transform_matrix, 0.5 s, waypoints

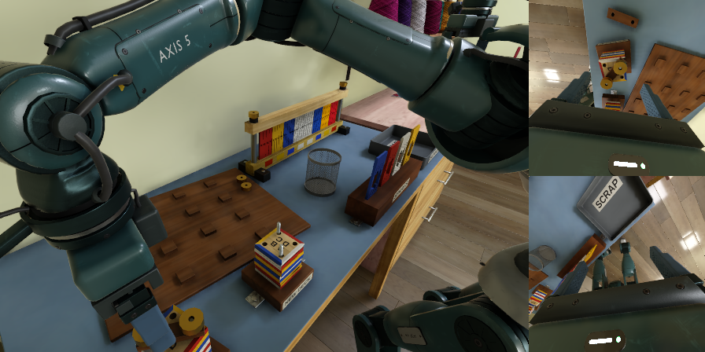R 400 -116 301, 0 0 -100, 0 -100 0, 110. L 6 674 171, 3 -10 -99, 93 37 -1, 89. Base. Camera -196 607 439, 81 -25 -53, -29 -96 2
right matrix: 1.000 -0.002 0.000 0.400 -0.002 -1.000 0.002 -0.116 0.000 -0.002 -1.000 0.301; gripper: 0.110
left matrix: -0.366 0.930 0.032 0.006 0.924 0.367 -0.103 0.674 -0.107 -0.008 -0.994 0.171; gripper: 0.089
base: 0.000 0.000 0.000

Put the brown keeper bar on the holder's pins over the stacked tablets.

right matrix: 1.000 -0.002 0.001 0.400 -0.002 -1.000 0.001 -0.116 0.001 -0.001 -1.000 0.302
left matrix: -0.311 0.949 0.041 -0.033 0.941 0.314 -0.127 0.746 -0.133 0.000 -0.991 0.124
